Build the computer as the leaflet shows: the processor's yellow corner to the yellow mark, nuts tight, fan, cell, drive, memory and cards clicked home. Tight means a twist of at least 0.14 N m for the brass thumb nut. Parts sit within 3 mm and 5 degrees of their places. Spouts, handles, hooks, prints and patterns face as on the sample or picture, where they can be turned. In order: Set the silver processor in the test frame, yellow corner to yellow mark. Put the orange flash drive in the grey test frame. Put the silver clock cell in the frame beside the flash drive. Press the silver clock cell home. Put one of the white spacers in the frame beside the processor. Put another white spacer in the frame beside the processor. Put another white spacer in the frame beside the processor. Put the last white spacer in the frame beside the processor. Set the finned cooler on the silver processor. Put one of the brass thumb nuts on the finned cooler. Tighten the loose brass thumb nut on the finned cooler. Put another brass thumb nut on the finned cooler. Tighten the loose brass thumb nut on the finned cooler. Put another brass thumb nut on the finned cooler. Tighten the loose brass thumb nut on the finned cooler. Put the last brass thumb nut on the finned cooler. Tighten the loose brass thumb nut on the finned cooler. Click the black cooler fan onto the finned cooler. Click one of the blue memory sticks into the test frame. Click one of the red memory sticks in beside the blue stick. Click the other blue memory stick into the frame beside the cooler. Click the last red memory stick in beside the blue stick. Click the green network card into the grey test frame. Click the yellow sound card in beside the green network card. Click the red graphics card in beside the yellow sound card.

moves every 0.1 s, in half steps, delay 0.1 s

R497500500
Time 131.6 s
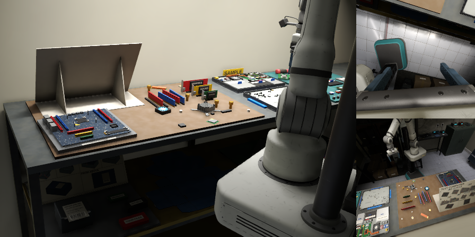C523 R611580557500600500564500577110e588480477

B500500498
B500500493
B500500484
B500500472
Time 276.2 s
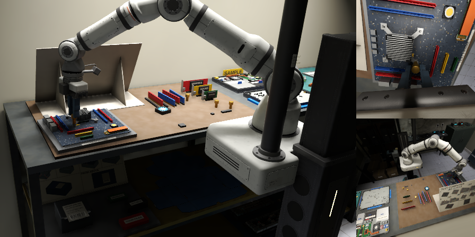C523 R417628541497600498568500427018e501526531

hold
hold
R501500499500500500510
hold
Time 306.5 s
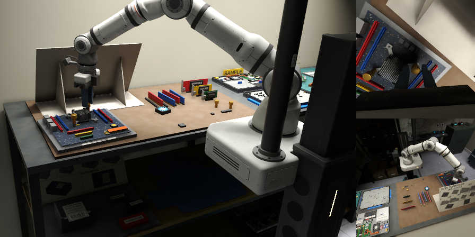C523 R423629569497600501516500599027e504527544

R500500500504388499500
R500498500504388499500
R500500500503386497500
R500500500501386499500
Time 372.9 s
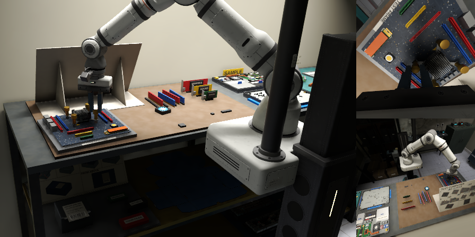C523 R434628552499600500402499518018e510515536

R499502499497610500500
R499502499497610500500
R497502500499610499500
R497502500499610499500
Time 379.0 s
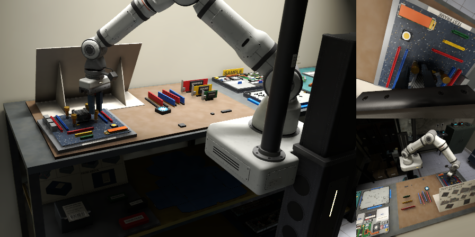C523 R434628552499600499450499413026e509516536

hold
hold
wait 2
R500498500500502500495
hold
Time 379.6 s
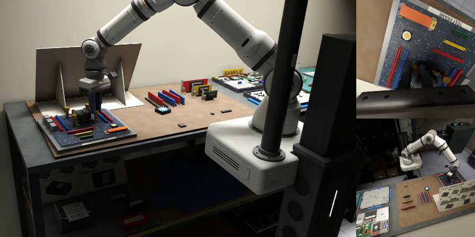C523 R434628552499600499450499413018e509516536

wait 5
R500496500
hold
hold
R500496500500522500500
R500496500500550500500
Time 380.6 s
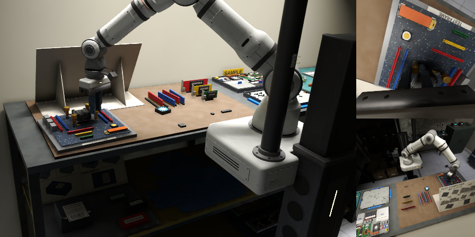C523 R434628552499600499448499415018e509516536

R500496500500578500500
R499496499500600500500
R499496499497610500500
R499496499497612500500
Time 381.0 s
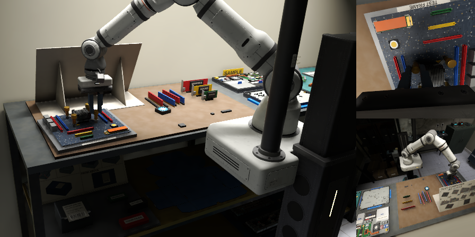C523 R434628552499600500408499461018e509516536

R499496499497612500500
R499496499499612501500
R499496499499614501500
R499496499499614501500
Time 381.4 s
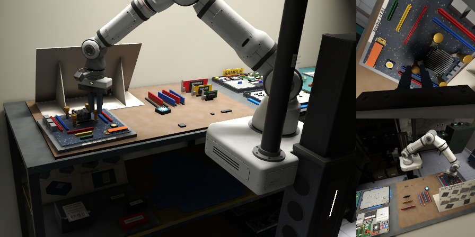C523 R434628552499600500409499542018e509516536

R499496499497612500500
R499496499497612500500
R499496499497612500500
R499496499499612501500
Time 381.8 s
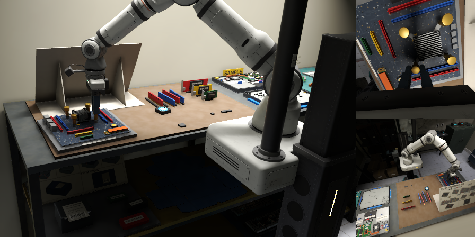C523 R434628552499600500471500596018e509516536

R499496499499612501500
R499496499497614500500
R499496499497614500500
R499496499499612501500
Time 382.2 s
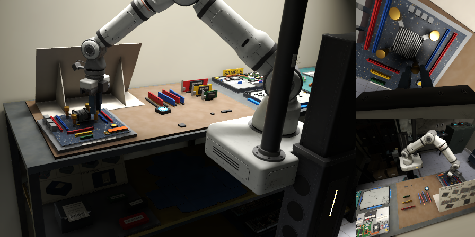C523 R434628552499600500552501585018e509516536

R499496499499612501500
R499496499499612501500
R499496499499612501500
R500496500499612501500
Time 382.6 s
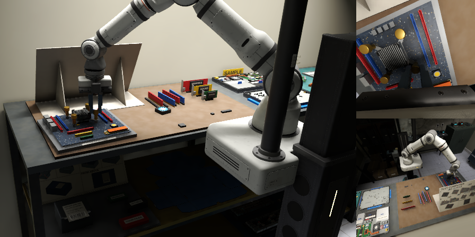C523 R434628552499600500598501519018e509516536

R500496500497614503500
R500496500497614503500
R500496500497612500500
R500496500497612500500
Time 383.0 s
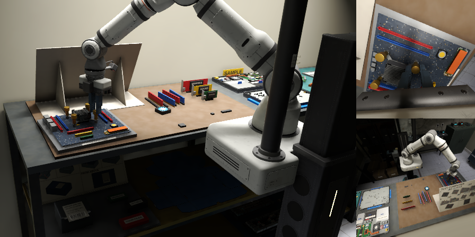C523 R434628552499600500580501440018e509515536

R500496500500612500500
R500496500500606500500
R500496500500578500500
R500496500499546501510
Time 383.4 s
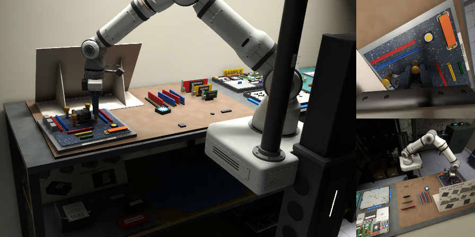C523 R434628552499600500514500401018e509516536

R500496500499520501508
hold
hold
hold
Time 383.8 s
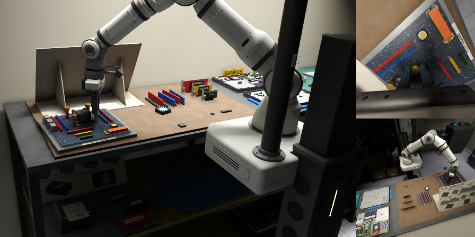C523 R434628552499600500500500400018e509515536

hold
hold
hold
R501502499500496500500
